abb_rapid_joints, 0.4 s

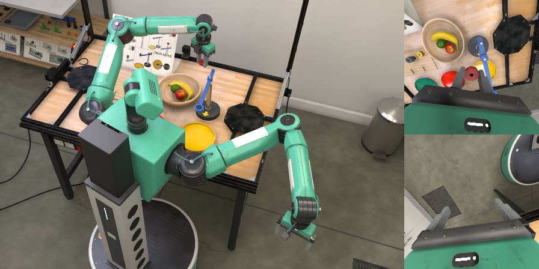R joints 105 32 74 115 75 92 30, 80 -684 185, 0 0 -100, 0 100 0, 110. L joints 119 20 -97 83 -63 97 53, 592 52 319, -1 0 -100, -17 -98 0, 32. Torso joints 478. Base. Camera -740 -764 1584, 57 34 -75, 55 -84 4
T_ROB_R: MoveAbsJ [104.8,32.2,73.7,115.5,75.2,92.1,30.3], vmax, fine, tool0;
T_ROB_R: g_MoveTo 110.0;
T_ROB_L: MoveAbsJ [119.3,20.2,-96.5,82.6,-62.9,97.4,52.6], vmax, fine, tool0;
T_ROB_L: g_MoveTo 32.4;
Set_torso [477.5];
Set_base [0.0,0.0,0.0];

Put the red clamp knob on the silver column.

T_ROB_R: MoveAbsJ [104.8,32.1,73.6,115.6,75.2,92.1,30.2], vmax, fine, tool0;
T_ROB_L: MoveAbsJ [119.0,14.9,-97.1,78.9,-62.7,95.5,61.9], vmax, fine, tool0;
T_ROB_L: g_MoveTo 0.0;
